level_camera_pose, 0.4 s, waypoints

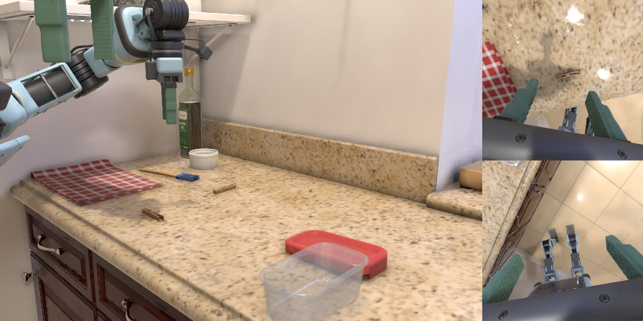R -149 -3 447, 0 100 0, -4 0 -100, 110. L -152 135 965, -1 100 -1, 26 0 -97, 64. Camera 347, 0 23 97, 100 0 0
R463499362500600500496500400110 L462534491499600499526500403064

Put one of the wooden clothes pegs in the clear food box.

L477551511500600499556499417045
